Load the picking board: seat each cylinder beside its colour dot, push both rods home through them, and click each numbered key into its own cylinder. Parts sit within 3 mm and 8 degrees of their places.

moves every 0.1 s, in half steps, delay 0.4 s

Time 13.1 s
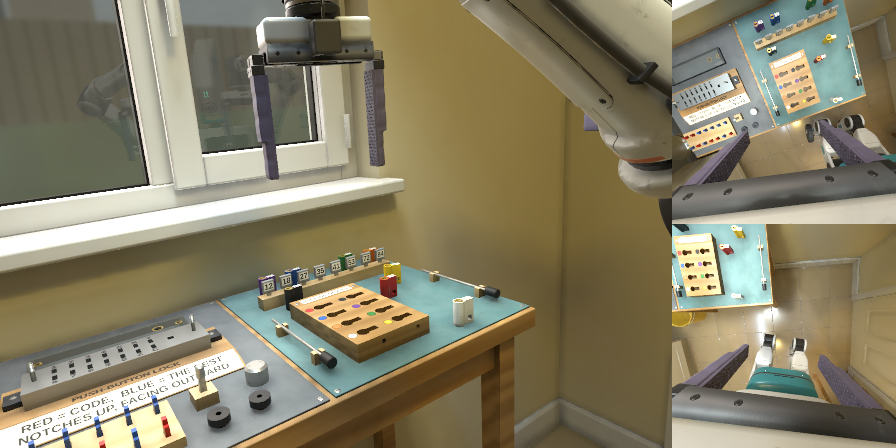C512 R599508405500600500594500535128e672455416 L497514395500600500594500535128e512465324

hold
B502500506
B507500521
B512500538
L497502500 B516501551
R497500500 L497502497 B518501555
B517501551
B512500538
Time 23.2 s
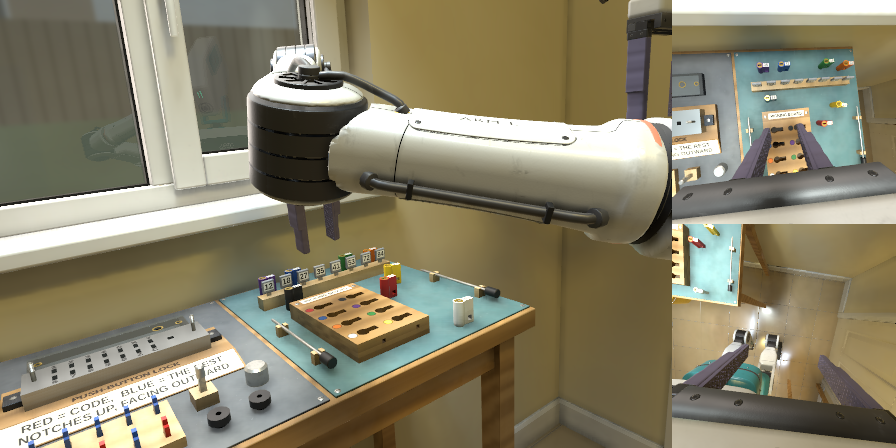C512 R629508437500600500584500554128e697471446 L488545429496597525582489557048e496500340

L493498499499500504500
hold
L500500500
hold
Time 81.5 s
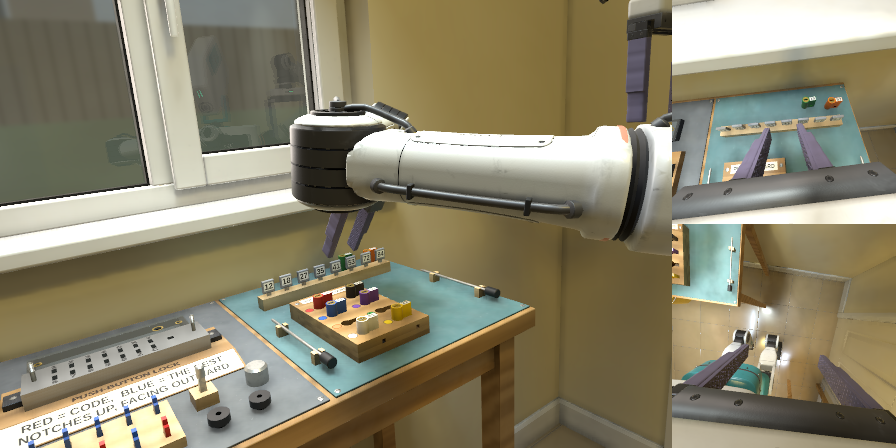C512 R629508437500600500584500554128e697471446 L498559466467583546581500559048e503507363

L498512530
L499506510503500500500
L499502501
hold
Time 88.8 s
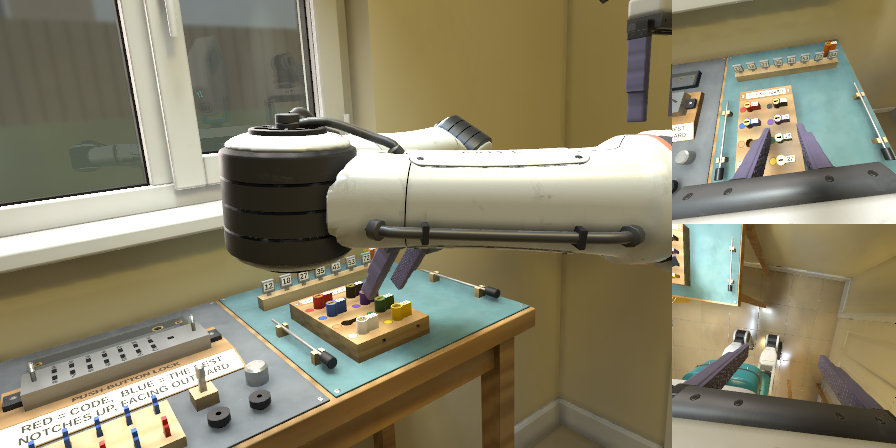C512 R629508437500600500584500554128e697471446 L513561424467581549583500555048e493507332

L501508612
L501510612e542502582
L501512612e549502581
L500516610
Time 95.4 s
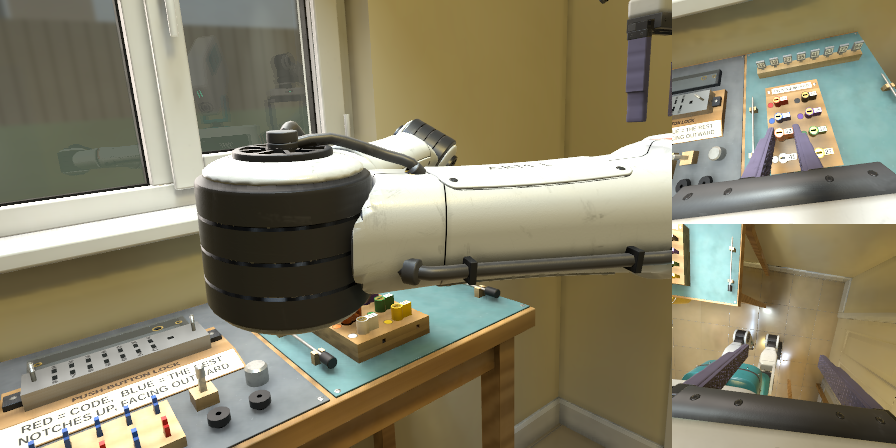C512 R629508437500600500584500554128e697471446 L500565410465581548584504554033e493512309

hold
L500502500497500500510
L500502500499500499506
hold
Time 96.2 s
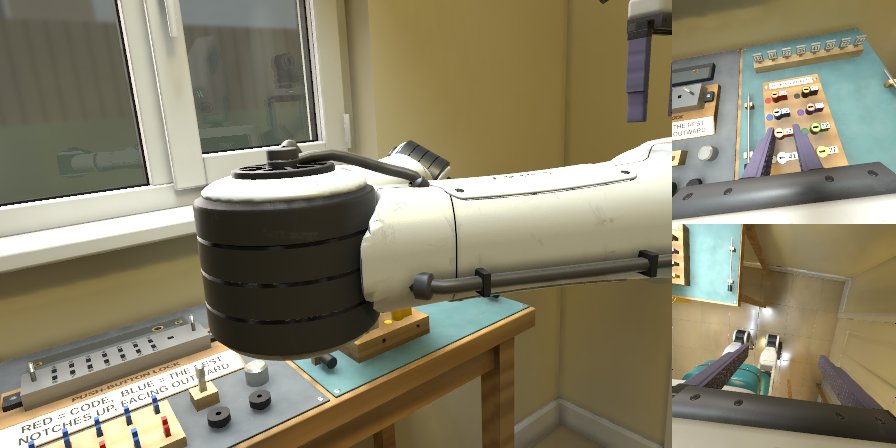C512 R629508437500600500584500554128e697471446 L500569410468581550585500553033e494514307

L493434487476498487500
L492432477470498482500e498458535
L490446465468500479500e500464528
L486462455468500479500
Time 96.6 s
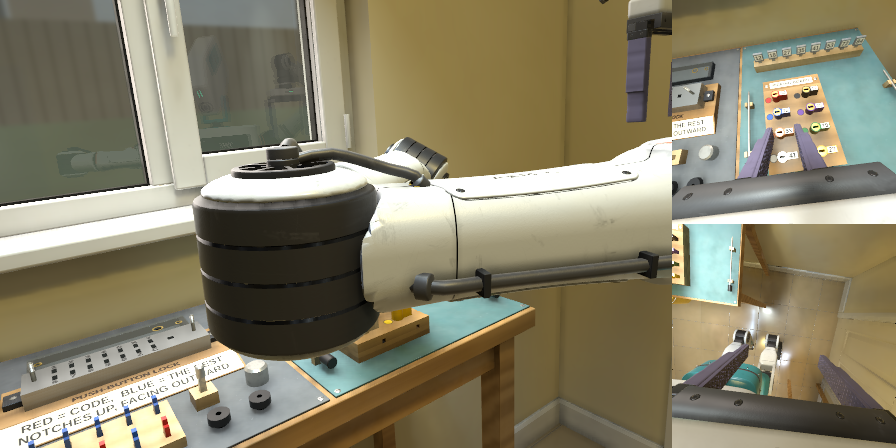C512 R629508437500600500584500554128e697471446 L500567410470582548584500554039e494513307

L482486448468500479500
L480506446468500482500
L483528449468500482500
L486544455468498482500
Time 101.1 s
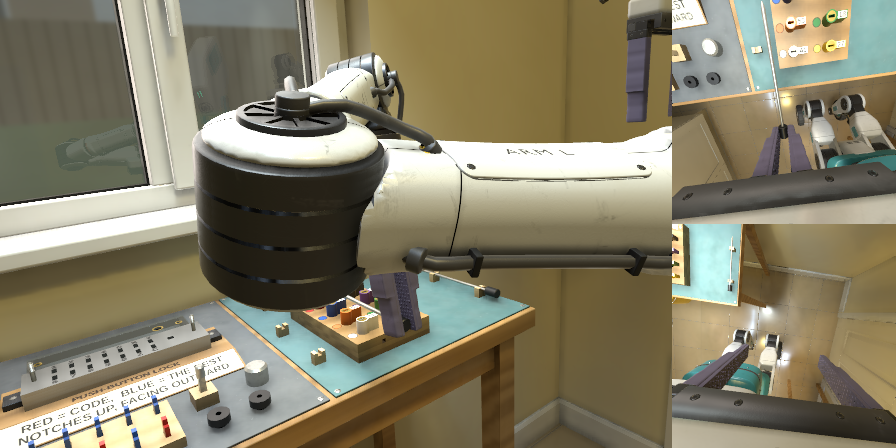C512 R629508437500600500584500554128e697471446 L517556366510598483583501555015e494507307

L534570489
L513542499
L503518500
L500506500
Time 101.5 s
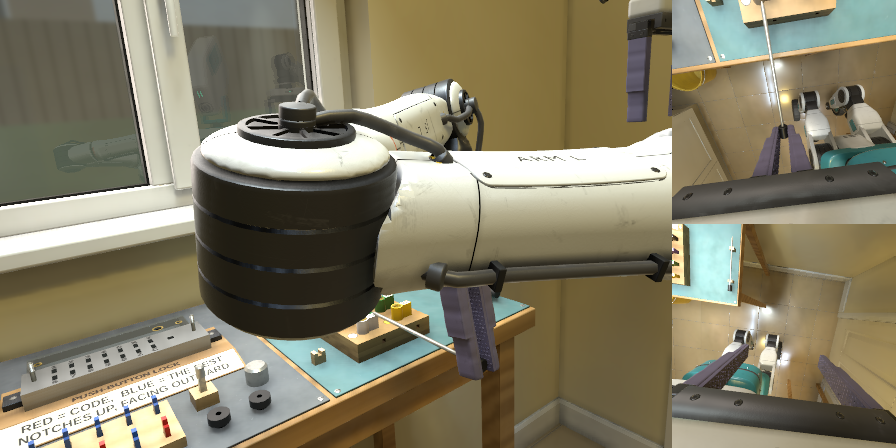C512 R629508437500600500584500554128e697471446 L534568358511598483583501555015e495509303

hold
hold
hold
hold
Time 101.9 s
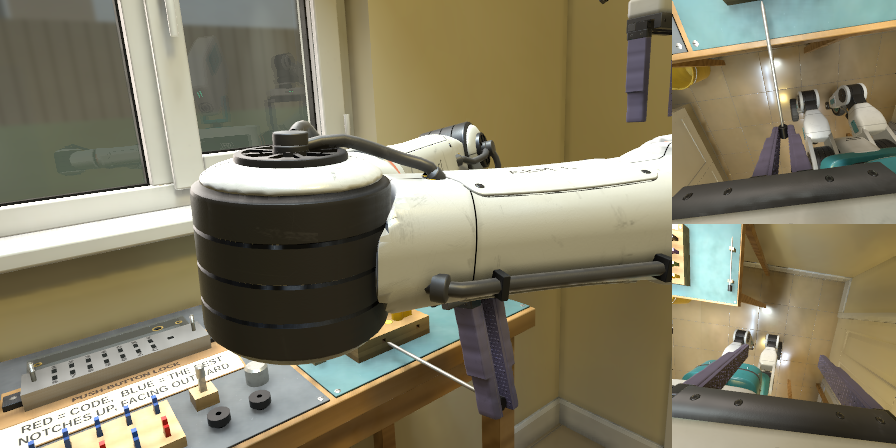C512 R629508437500600500584500554128e697471446 L537576358511598483583500555015e495512302

hold
L497500503
L496500507
L494500508
L493500510
L493500510
L494498508
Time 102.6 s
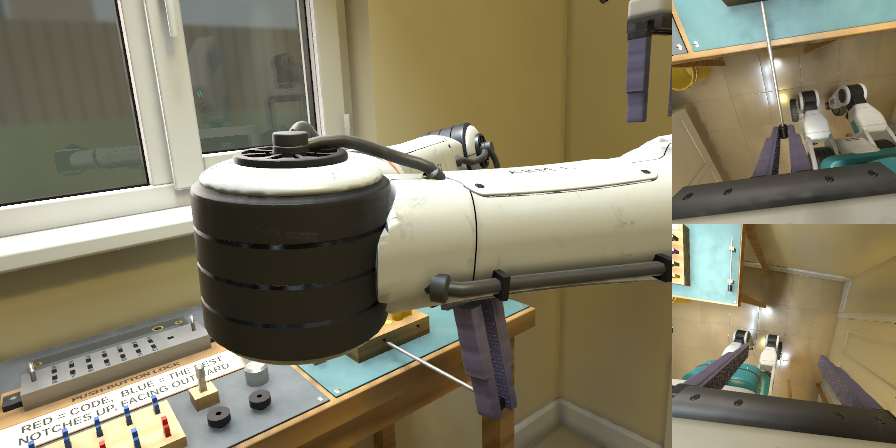C512 R629508437500600500584500554128e697471446 L537576358511598483583500555015e495512303

L497498506
hold
hold
hold
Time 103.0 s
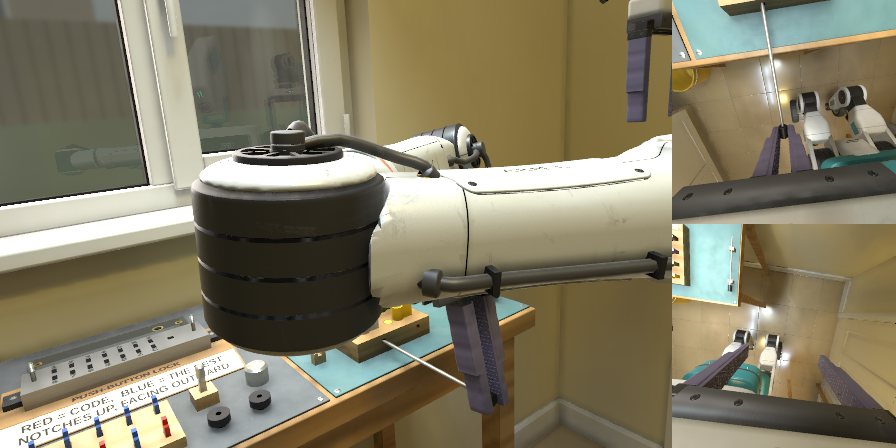C512 R629508437500600500584500554128e697471446 L535576360511598483583500555015e494512305

L489500517
L477500534
L467500549
L462500561
L457500568e494488551
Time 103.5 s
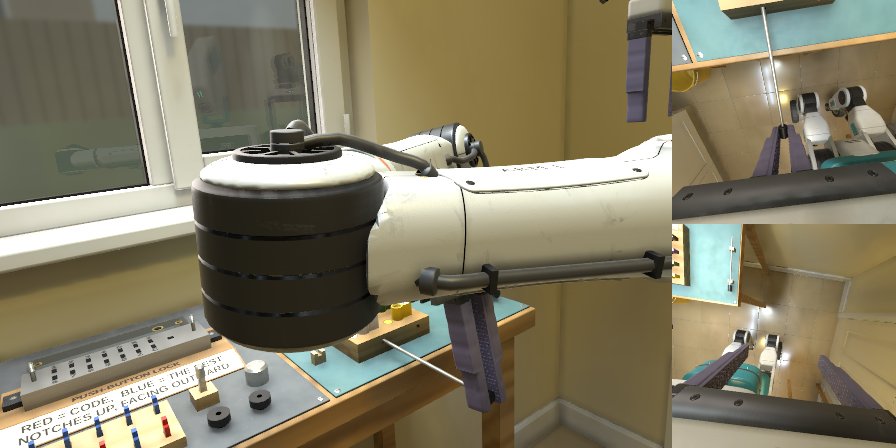C512 R629508437500600500584500554128e697471446 L535576361511598483583500555015e494512306

L455500568
L456500566
L459502563
L463500556
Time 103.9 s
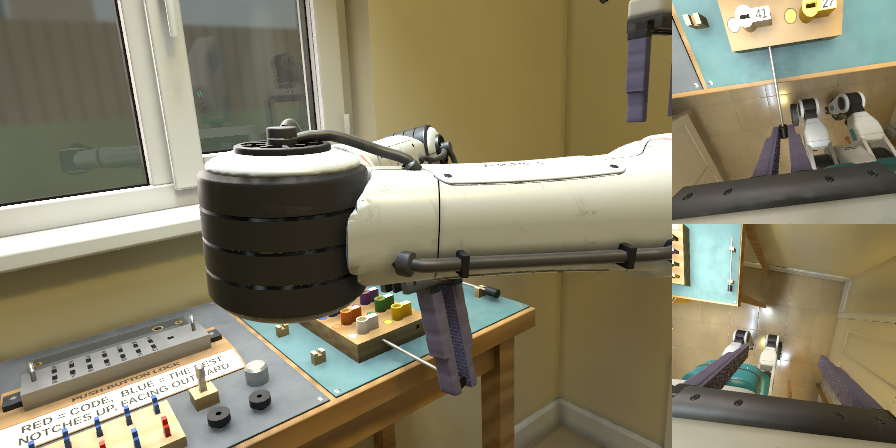C512 R629508437500600500584500554128e697471446 L529576371512598482583500555015e493511313

L470500547
L479500535
L484500524
L491500511
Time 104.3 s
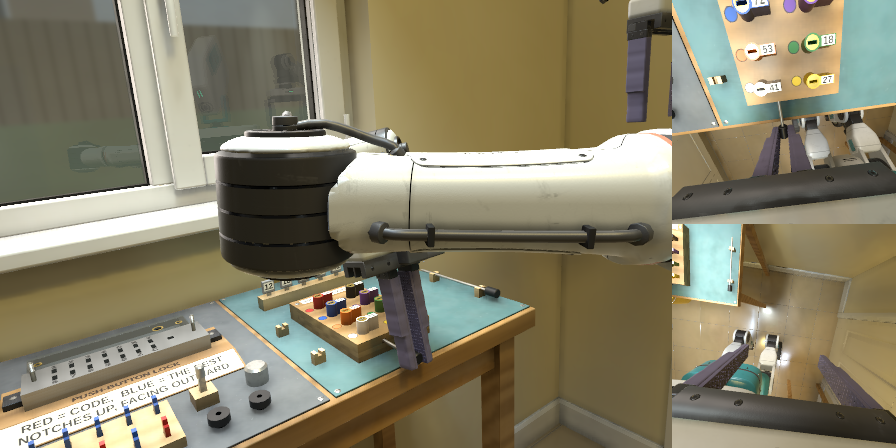C512 R629508437500600500584500554128e697471446 L518576387512598482583500555015e492510327

hold
hold
hold
L497500503501500501517
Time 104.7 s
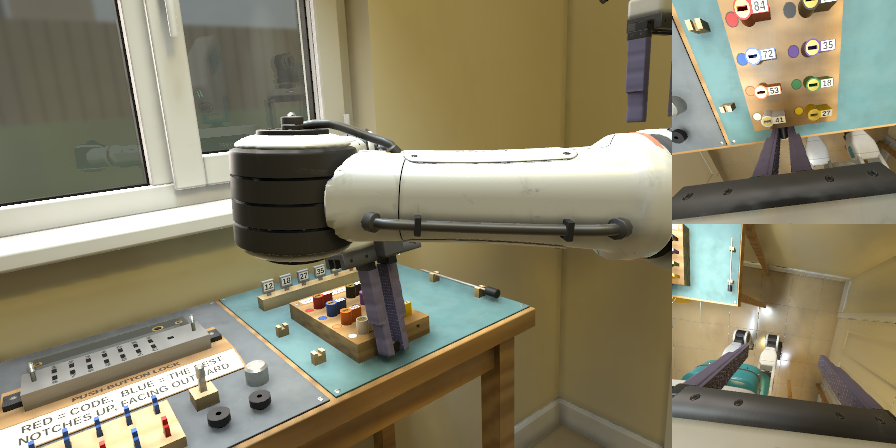C512 R629508437500600500584500554128e697471446 L514576393512598482583500555015e493510331

hold
hold
hold
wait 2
L503484503
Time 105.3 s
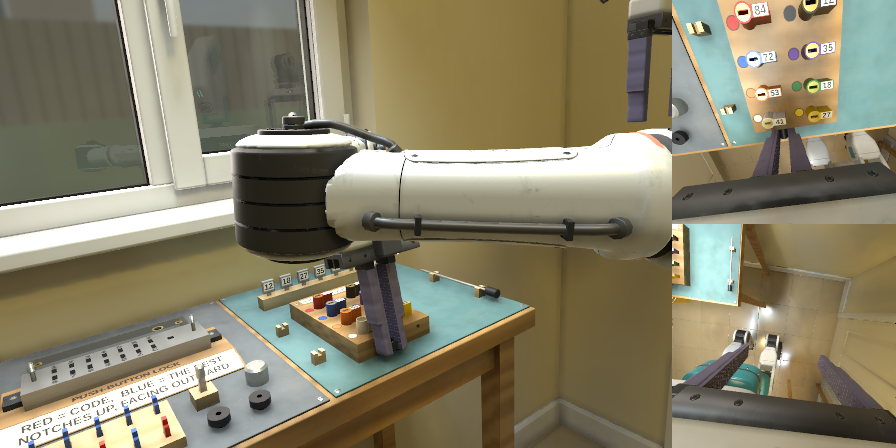C512 R629508437500600500584500554128e697471446 L513576394511598483584500555022e493510331

L503454503
L517436511e506468517
L544438533
L565458551
L578482564499500499500
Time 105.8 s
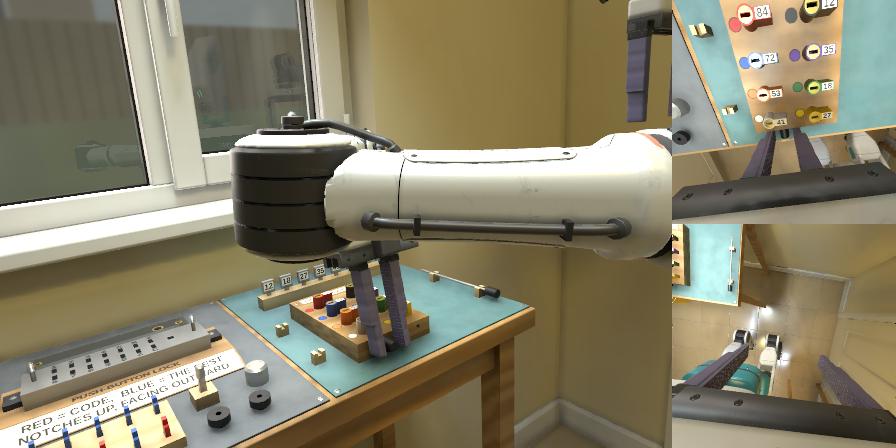C512 R629508437500600500584500554128e697471446 L513573394511598483584500555032e493508332

L586500567
L587510568e535492586
L587516568e541494584
L586520570e546500584
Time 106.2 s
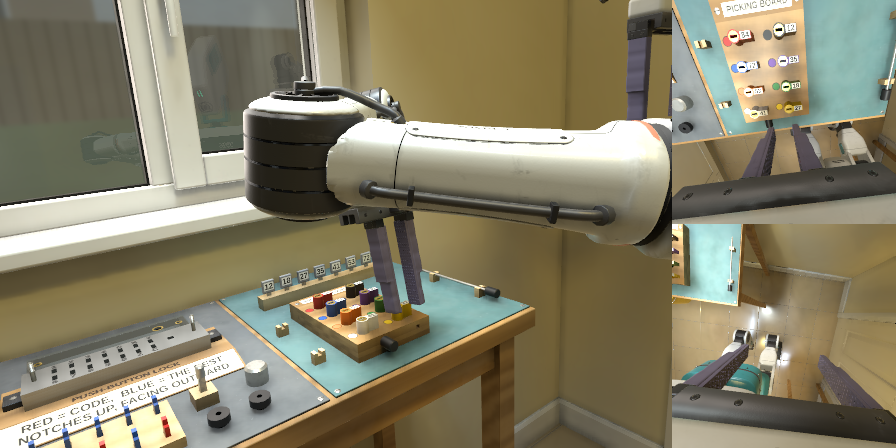C512 R629508437500600500584500554128e697471446 L524562402511598483584500555032e496503345

L585522568
L583524567
L572522558
L551516540
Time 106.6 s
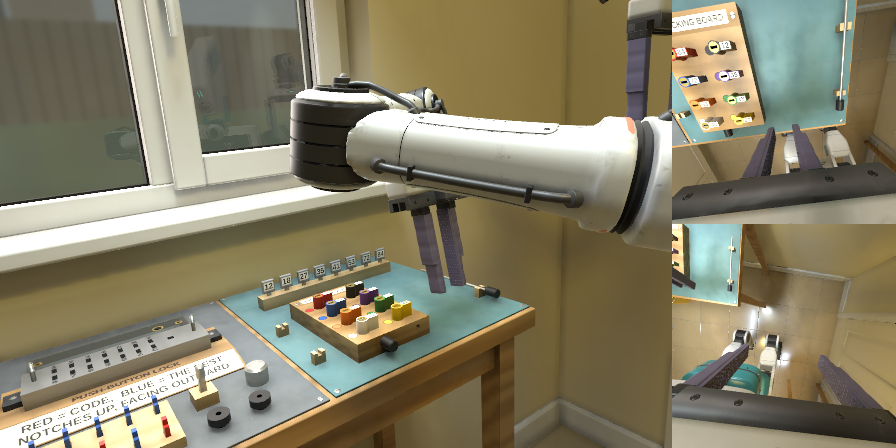C512 R629508437500600500584500554128e697471446 L541564416511598482584501555032e502502359

L527510521
L508504509
L501500501
hold
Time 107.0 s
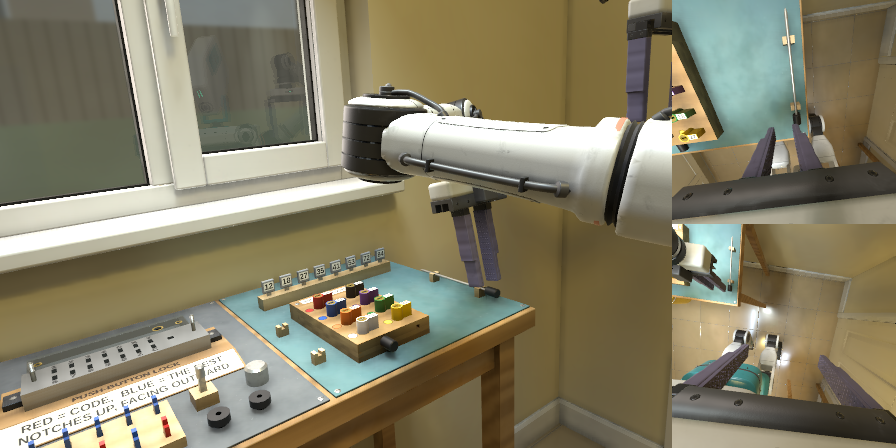C512 R629508437500600500584500554128e697471446 L560569431511598482584501555032e516504378

hold
hold
hold
hold
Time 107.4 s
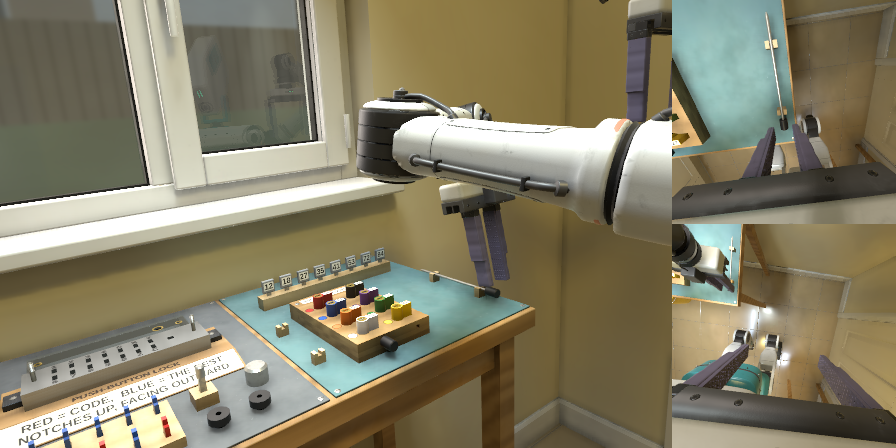C512 R629508437500600500584500554128e697471446 L562570433511598482584500555032e517505379

L500506500
L503514500
L503530500
L501540499
L499528499
L500508500
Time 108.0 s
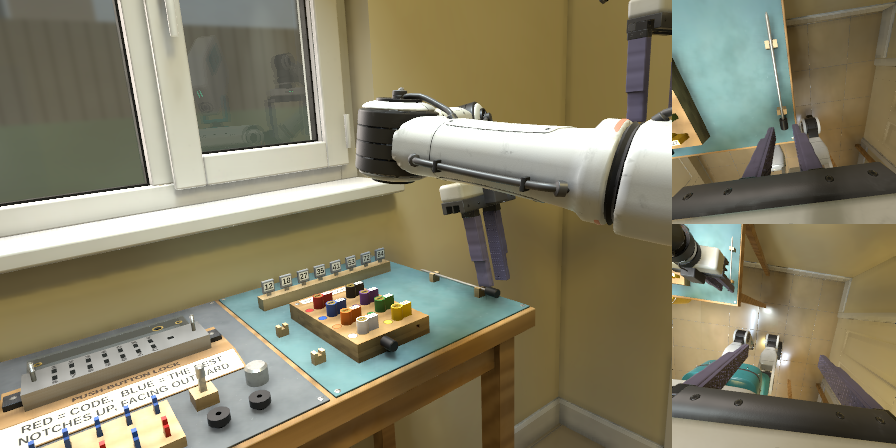C512 R629508437500600500584500554128e697471446 L562571433511598483584500555032e517505379

hold
hold
L500500500500500500468
hold
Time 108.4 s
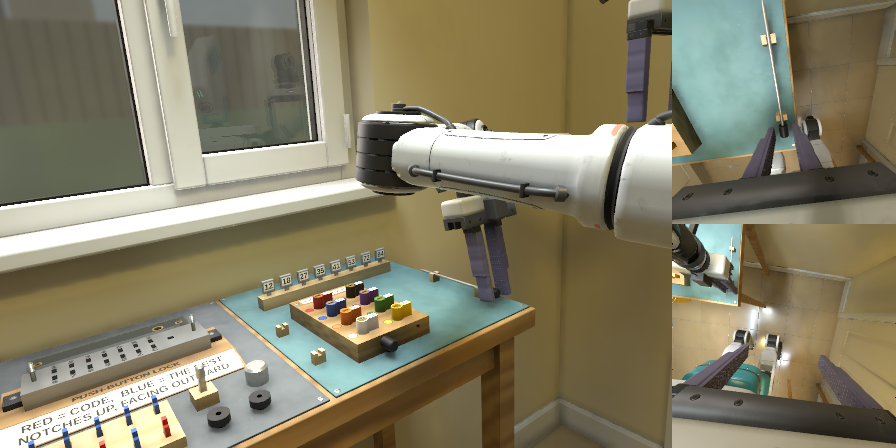C512 R629508437500600500584500554128e697471446 L562577433511598483584500555032e517508379

hold
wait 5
L500496500
L500472500
L501446499
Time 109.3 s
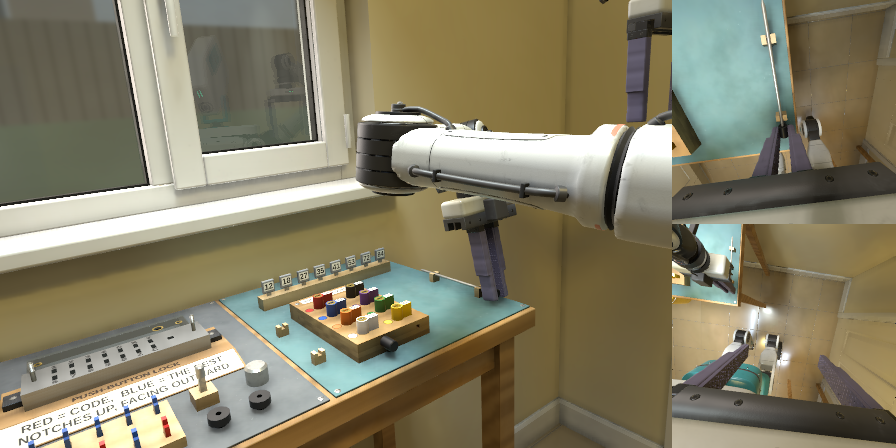C512 R629508437500600500584500554128e697471446 L562577433511598483584500555015e517508379

L510438482
L516442459e487464479
L517442435e476462465
L514444415e468466453
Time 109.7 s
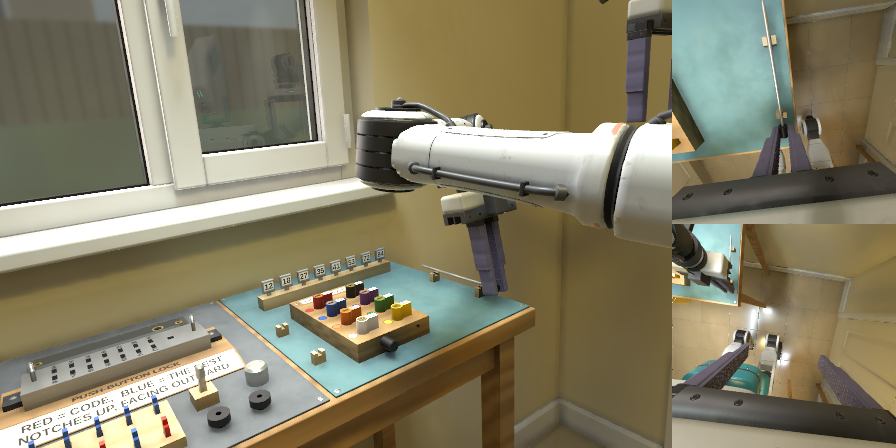C512 R629508437500600500584500554128e697471446 L562573433511598483584500555015e517507379

L503452401
L492466395
L482482394
L475496392
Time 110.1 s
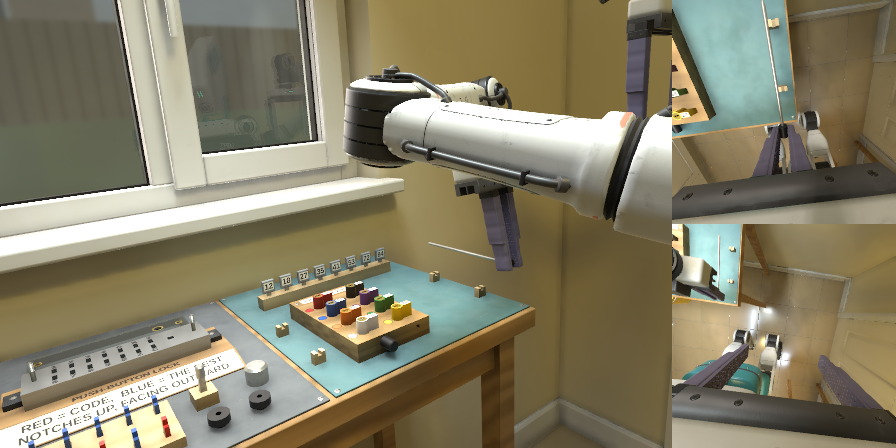C512 R629508437500600500584500554128e697471446 L566560422511598484583500555015e514499374

L471512394
L465526397e461516407
L462540402
L462552411
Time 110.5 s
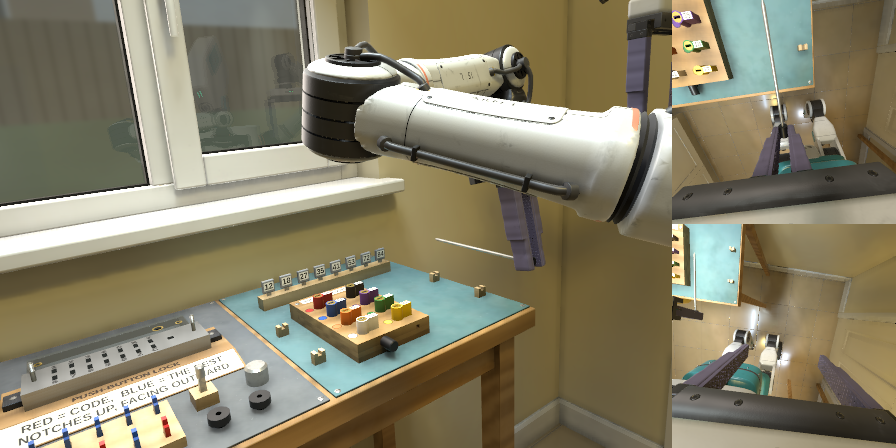C512 R629508437500600500584500554128e697471446 L563554396511598484583500555015e502496355

L465570425
L469578440
L482564465
L493540487
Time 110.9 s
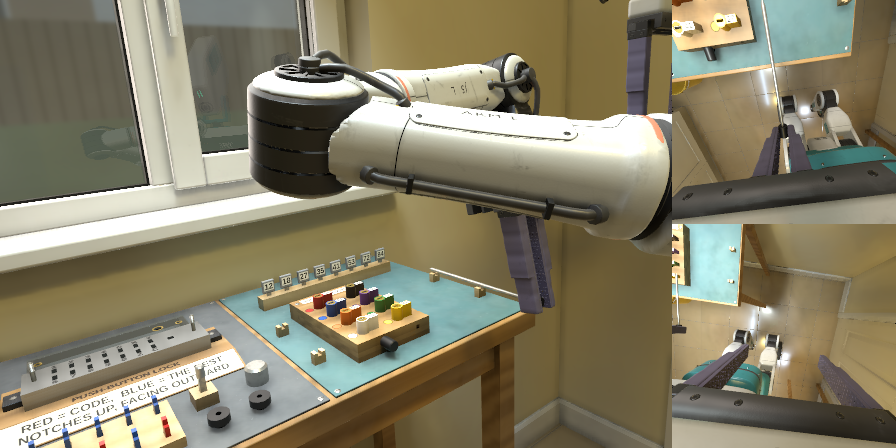C512 R629508437500600500584500554128e697471446 L555562375512598483583499555015e494502333

L499518499
L500506500
hold
hold
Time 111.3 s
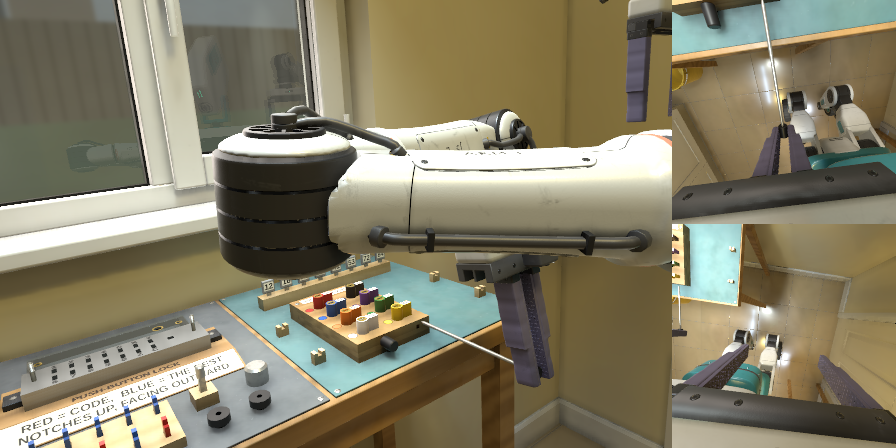C512 R629508437500600500584500554128e697471446 L551575366512598483584500555015e492510322

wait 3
L497498503
L496498507
L496500510
L494500508
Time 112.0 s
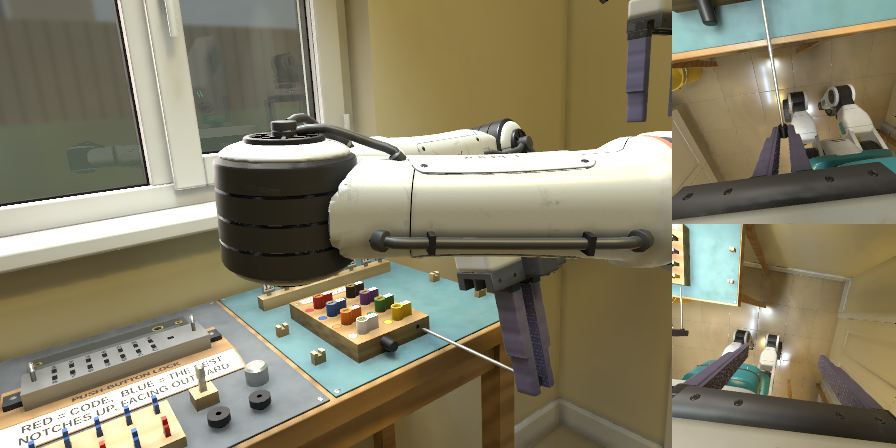C512 R629508437500600500584500554128e697471446 L551576366511598483584500555015e492511322

L493500510e501492504
L493500510
hold
hold
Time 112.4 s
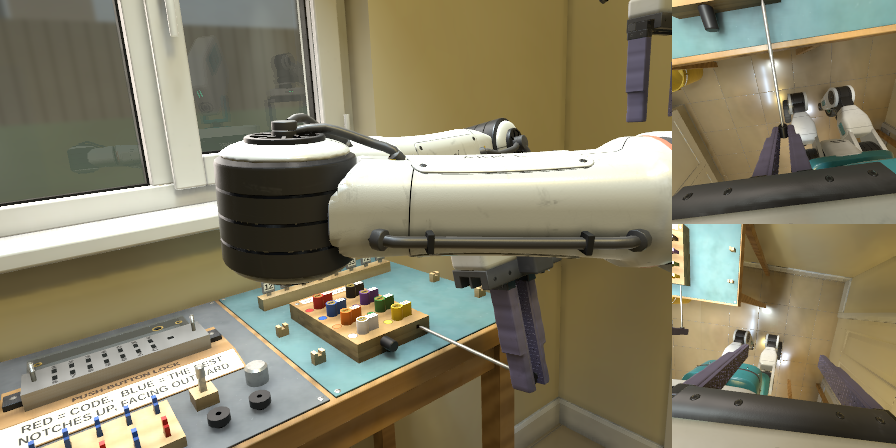C512 R629508437500600500584500554128e697471446 L549576368511598482584500555015e492511323

hold
L490500516
L479500535
L467500552
L462500561
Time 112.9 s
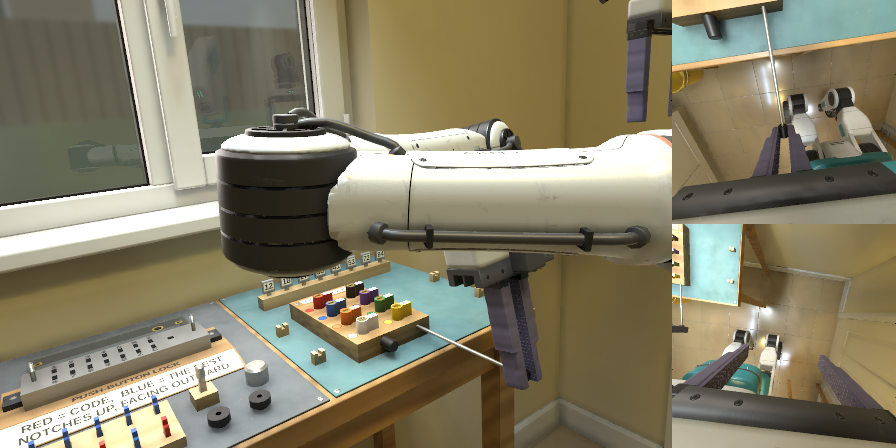C512 R629508437500600500584500554128e697471446 L549576369511598483584500555015e492510324

L457500565
L455500568
L457500568e507492541
L459500563
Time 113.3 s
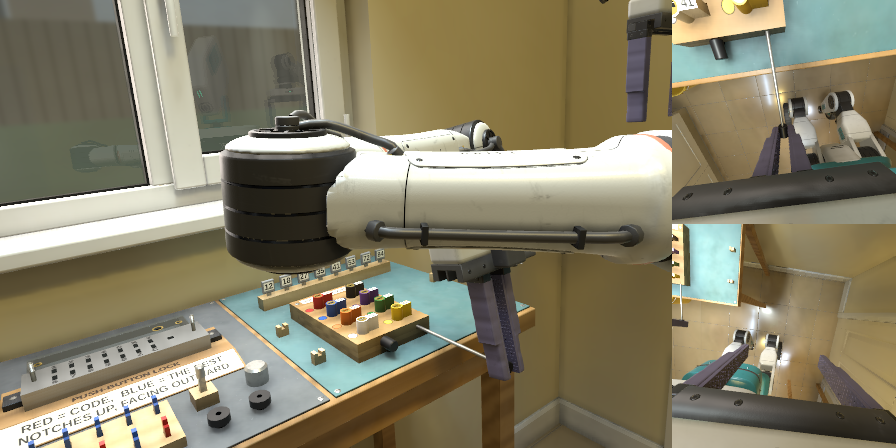C512 R629508437500600500584500554128e697471446 L543576378512598482583500555015e492510329

L463498556
L469500548
L477500537
L484500524
